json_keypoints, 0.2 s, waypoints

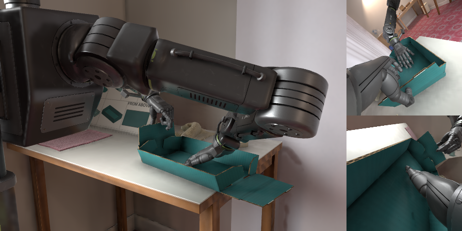R 420 -224 726, 11 2 -99, 26 97 5, 25, tips 46 87 62, 22 120 83, 4 129 85, -15 122 82, -33 103 71. L 474 -31 830, -2 -11 -99, 19 98 -11, 29, tips 13 -10 91, 13 -68 92, 5 -37 63, -8 -34 56, -18 -33 50. Base. Camera -332 -597 1082, 82 53 -20, 54 -84 -1
{"right": {"points": [407.6, -226.1, 845.7, 414.5, -245.2, 725.4, 426.0, -202.0, 727.5], "thumb": [46.5, 87.2, 62.3], "index": [22.4, 119.8, 82.6], "middle": [3.6, 129.1, 85.1], "ring": [-14.8, 122.0, 81.9], "little": [-33.2, 103.4, 71.2]}, "left": {"points": [476.4, -17.8, 949.0, 478.4, -6.5, 827.1, 469.2, -54.6, 832.4], "thumb": [13.1, -10.4, 90.7], "index": [12.9, -67.5, 91.6], "middle": [4.9, -36.9, 62.7], "ring": [-8.1, -33.7, 55.8], "little": [-17.7, -32.9, 50.4]}, "base": [0.0, 0.0, 0.000]}

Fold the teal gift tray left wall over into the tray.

{"right": {"points": [409.1, -223.4, 838.2, 415.6, -240.9, 718.7, 423.2, -212.1, 718.7], "thumb": [46.5, 87.1, 62.4], "index": [22.5, 116.9, 84.4], "middle": [5.6, 112.8, 99.4], "ring": [-14.8, 122.3, 82.2], "little": [-33.2, 103.4, 71.3]}, "left": {"points": [471.2, -45.6, 950.4, 474.6, -28.1, 829.3, 465.5, -75.4, 831.8], "thumb": [12.5, -11.1, 90.4], "index": [12.7, -67.5, 91.6], "middle": [5.4, -36.9, 62.1], "ring": [-8.2, -34.1, 55.7], "little": [-17.2, -32.9, 50.4]}, "base": [-0.2, 0.0, 0.000]}
